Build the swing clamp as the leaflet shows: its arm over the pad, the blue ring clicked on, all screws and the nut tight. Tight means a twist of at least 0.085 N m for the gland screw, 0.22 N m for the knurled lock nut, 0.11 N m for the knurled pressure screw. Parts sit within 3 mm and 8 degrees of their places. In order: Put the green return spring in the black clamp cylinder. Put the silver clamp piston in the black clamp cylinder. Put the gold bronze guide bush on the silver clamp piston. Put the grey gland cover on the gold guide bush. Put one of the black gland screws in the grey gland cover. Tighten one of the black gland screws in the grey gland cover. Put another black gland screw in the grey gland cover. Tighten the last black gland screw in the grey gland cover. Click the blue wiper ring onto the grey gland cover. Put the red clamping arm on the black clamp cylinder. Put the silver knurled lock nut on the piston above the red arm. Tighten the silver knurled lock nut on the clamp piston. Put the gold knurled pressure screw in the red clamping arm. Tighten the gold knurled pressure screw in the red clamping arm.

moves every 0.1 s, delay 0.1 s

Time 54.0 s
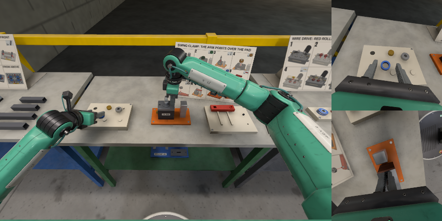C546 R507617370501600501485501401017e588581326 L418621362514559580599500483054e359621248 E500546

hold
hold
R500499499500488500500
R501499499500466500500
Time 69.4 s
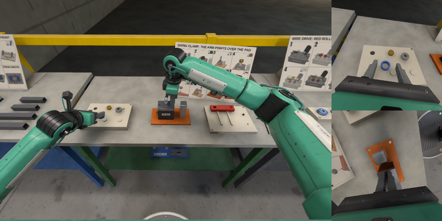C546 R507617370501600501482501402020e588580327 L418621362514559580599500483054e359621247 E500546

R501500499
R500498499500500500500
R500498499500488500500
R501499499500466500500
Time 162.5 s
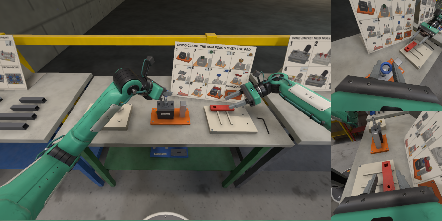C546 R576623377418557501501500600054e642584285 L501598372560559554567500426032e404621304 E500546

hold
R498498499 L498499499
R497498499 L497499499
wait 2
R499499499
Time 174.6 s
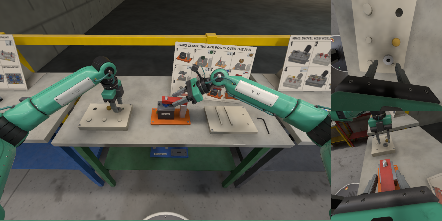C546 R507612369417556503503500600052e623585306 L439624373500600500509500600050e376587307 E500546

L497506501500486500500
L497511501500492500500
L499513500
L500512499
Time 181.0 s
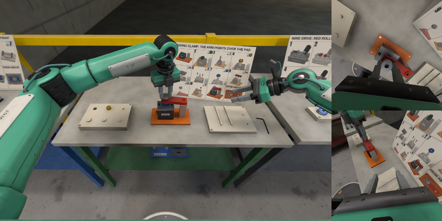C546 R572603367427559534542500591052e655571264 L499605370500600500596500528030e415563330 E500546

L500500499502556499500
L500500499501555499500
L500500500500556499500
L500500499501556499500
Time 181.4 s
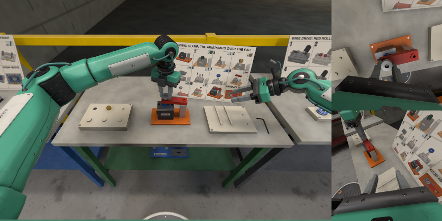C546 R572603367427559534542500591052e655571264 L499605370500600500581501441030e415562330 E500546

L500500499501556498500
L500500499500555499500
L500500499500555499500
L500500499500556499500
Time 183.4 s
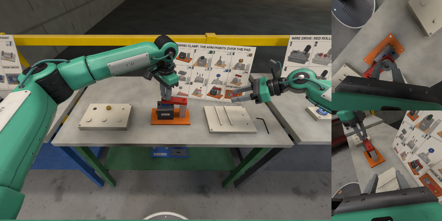C546 R572603366427559534542500591052e655571264 L499605370500600500441500581030e415559330 E500546

L499500499501499499515
L499500499501499499508
hold
hold
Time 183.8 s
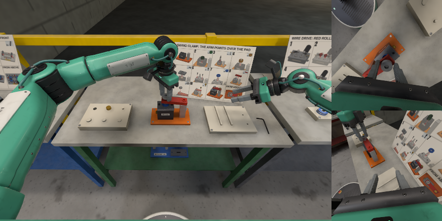C546 R572603366427559534542500591052e655571264 L499605370501600501440499580038e414560330 E500546

L499499499500488500500
L499499499499467500500
L499499499499451499500
L499499499500445499500
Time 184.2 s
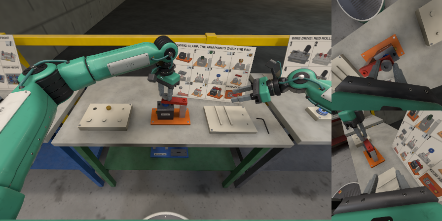C546 R572603366427559534542500591052e655571264 L499605370501600500414501550038e414560330 E500546

L499499499500444500500
L499499498500444500500
L499499499500444500500
L499499499500445499500
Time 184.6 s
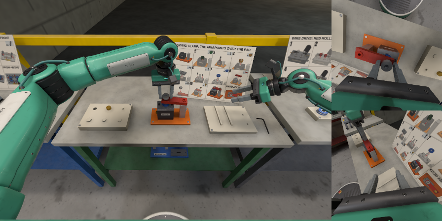C546 R572603366427559534542500591052e655571264 L499605370501600501402501481038e414560330 E500546

L499499499500445499500
L499499499500444499500
L499499499499445500500
L499499499499444500500
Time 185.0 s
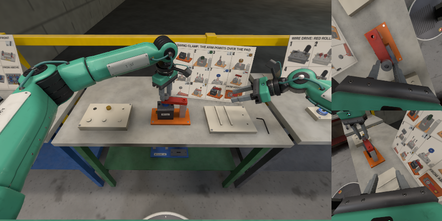C546 R572603366427559534542500591052e655571264 L499605370501600501454501411038e414561330 E500546

L499499499500444500500
L499499499500444499500
L499499498500445499500
L499499499500445500500
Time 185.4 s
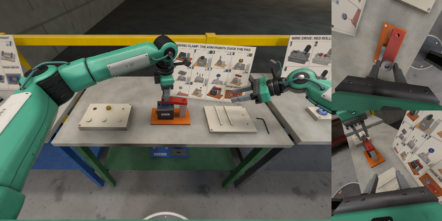C546 R572603366427559534542500591052e655571264 L499605370501600501523500403038e414561330 E500546

L499499499500445500500
L499499499500444500500
L499499499500445500500
L499499499500445499500
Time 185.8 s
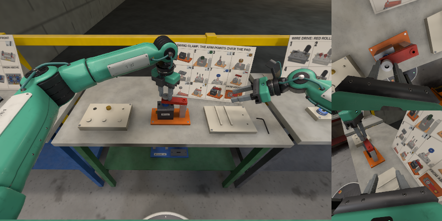C546 R572603366427559534542500591052e655571264 L499605370501600501586500449038e414562330 E500546

L499499499500445499500
L499499499499445500500
L499499499499444500500
L499499498500444500500
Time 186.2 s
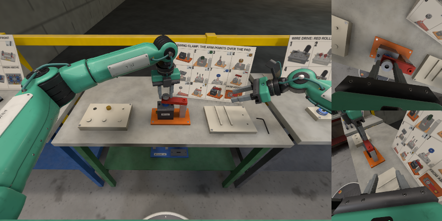C546 R572603366427559534542500591052e655571264 L499605370501600501596499527038e415563330 E500546

L499499498500445500500
L499499499500444499500
L499499499500444499500
L499499499499445500500
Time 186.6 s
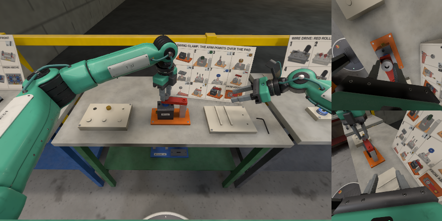C546 R572603366427559534542500591052e655571264 L499605370501600501538498593038e414564330 E500546

L499499499499456500500
L499499499500478500500
hold
hold
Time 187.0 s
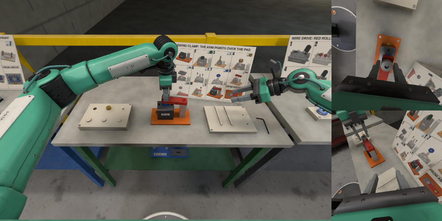C546 R572603366427559534542500591052e655571264 L499605370501600501499499600038e415564330 E500546

L499499499500500500462
hold
hold
hold
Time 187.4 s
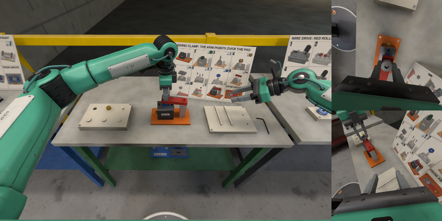C546 R572603366427559534542500591052e655571264 L499605370501600501499499600030e415564330 E500546

L499499499500504500500
L499499499500523500500
L499500499500543500500
L499500499501553500500
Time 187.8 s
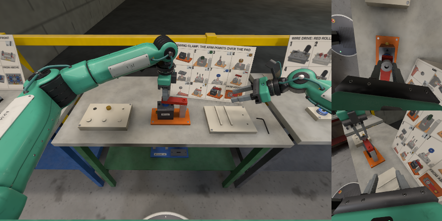C546 R572603366427559534542500591052e655571264 L499605370501600501530499596030e415564330 E500546

L499500499501556500500
L499500499501555500500
L499500499501555500500
L499500499501555500500
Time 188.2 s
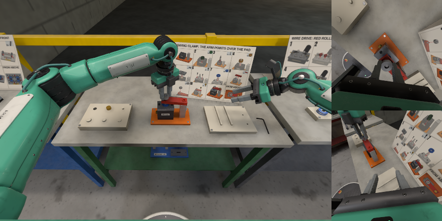C546 R572603366427559534542500591052e655571264 L499605370501600500589499545030e415563330 E500546

L499500499501556500500
L499500499501556499500
L499500499501555499500
L499500499501555499500
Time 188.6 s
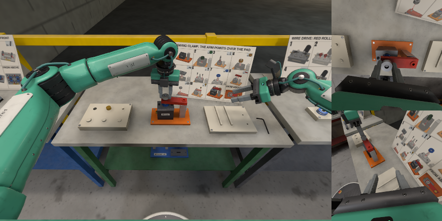C546 R572603366427559534542500591052e655571264 L499605370500600500594500467030e415562330 E500546

L499500499501556499500
L499500499501556499500
L499499499501555499500
L499499499501555499500
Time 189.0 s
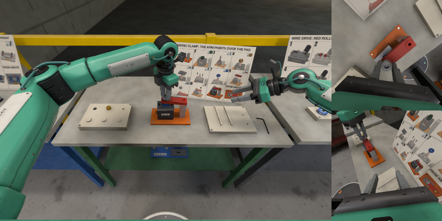C546 R572603366427559534542500591052e655571264 L499605370500600500541500409030e415561330 E500546

L499500499501556499500
L499499499501556499500
L499499499501556499500
L499499499501555499500
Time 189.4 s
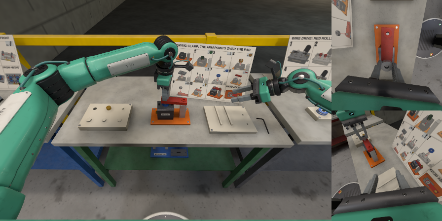C546 R572603366427559534542500591052e655571264 L499605370500600501471501404030e414561330 E500546

L499499499501555500500
L499499499501556500500
L499499500500556499500
L499499500500556499500
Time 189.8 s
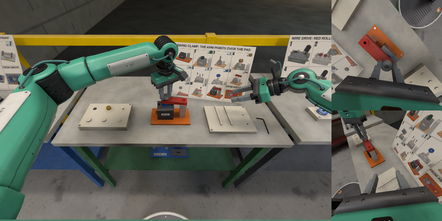C546 R572603366427559534542500591052e655571264 L499605370500600500407500463030e414560330 E500546

L499499499501556499500
L499500499501555499500
L499499499501555499500
L500499500501555499500
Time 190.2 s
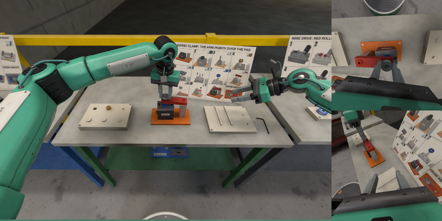C546 R572603367427559534542500591052e655571264 L498605370500600501409500542030e414560330 E500546

L500499499501552499500
L500499499501534499500
hold
L500499499500502499500
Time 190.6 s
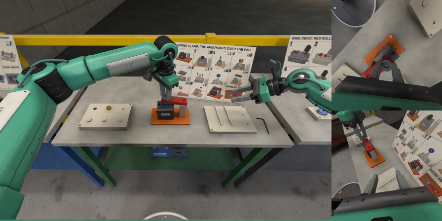C546 R572603366427559534542500591052e655571264 L499605370500600501440500580030e414559330 E500546

hold
hold
L499499499500500499514
L499499499500500499508
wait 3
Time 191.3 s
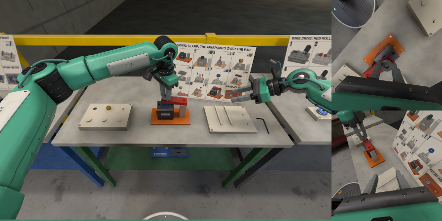C546 R572603366427559534542500591052e655571264 L499605370500600501441500580035e414559330 E500546

hold
L499500499500488500500
L499499499500467500500
L499499499500451500500
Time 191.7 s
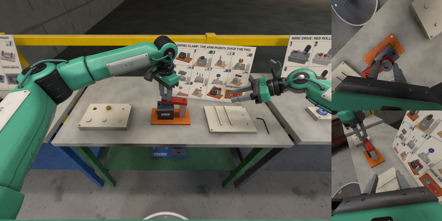C546 R572603366427559534542500591052e655571264 L499605370501600501431500572038e414560330 E500546

L499499499500445499500
L499499499500445499500
L499499499500444499500
L499499499499444500500
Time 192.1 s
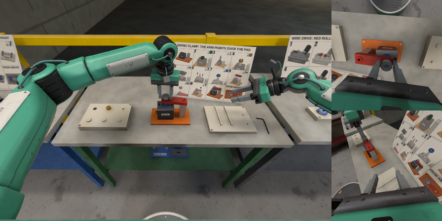C546 R572603366427559534542500591052e655571264 L499605370501600501400501502038e414560330 E500546

L499500499499444500500
L499499499500445500500
L499499499500445499500
L499499499500445499500
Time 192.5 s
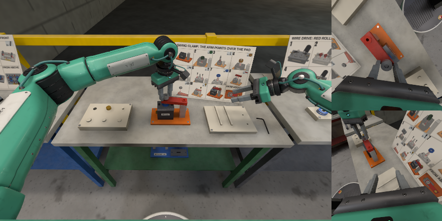C546 R572603366427559534542500591052e655571264 L499605370501600501437501423038e414560330 E500546

L499500499500444500500
L499499498500444500500
L499499499500445499500
L499499499500444499500
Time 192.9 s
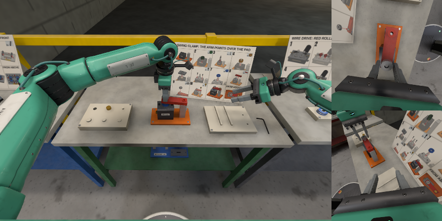C546 R572603366427559534542500591052e655571264 L499605370501600501512501401038e414561330 E500546

L499499499499445500500
L499499499499445500500
L499499499500445500500
L499499499500445500500
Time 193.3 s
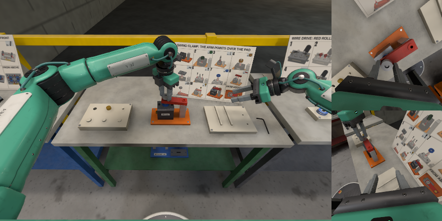C546 R572603366427559534542500591052e655571264 L499605370501600501580500440038e414562330 E500546

L499499499500444500500e502507500
L499499499500445500500
L499499499500444500500
L500499499500445499500
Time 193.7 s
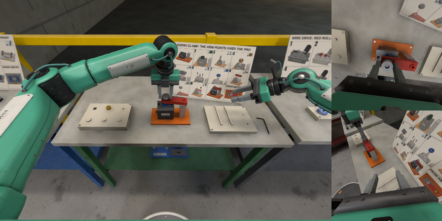C546 R572603366427559534542500591052e655571264 L499605370501600501599499517038e415563330 E500546

L499499498500445499500
L499499499500445500500
L499499499499445500500
L499500499499445500500
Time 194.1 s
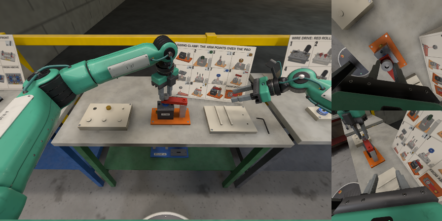C546 R572602366427559534542500591052e655571264 L499605370501600501564499577038e415564330 E500546

L499500499500445500500
L499499499500458500500
L499498498500478499500
hold
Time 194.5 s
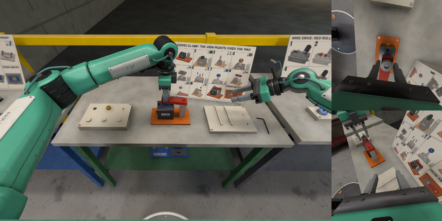C546 R572603366427559534542500591052e655571264 L499605370501600501502499600038e415565330 E500546

L499499499
hold
L499499499500500500462
L499499499
hold
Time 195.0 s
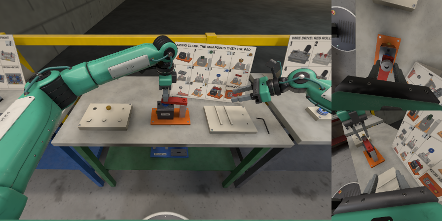C546 R572603366427559534542500591052e655571264 L499605370501600501500499600032e415565330 E500546

hold
L499499499500513500500
L499499499500534500500
L499499499501549500500
